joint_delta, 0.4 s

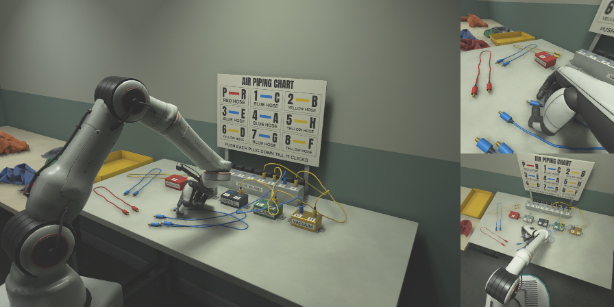R joints 29 32 103 -101 -63 119, 622 -84 3, -13 48 -87, 96 28 1, 9, tips 24 45 155, 25 89 157, 9 61 105, -14 57 94, -30 55 85. Torso joints 471. Base. Camera -461 -540 596, 93 22 -30, 24 -97 1

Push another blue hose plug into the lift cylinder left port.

R500508500504505490501t499500500i500498500m500500500r500500500l500500500 B500500500
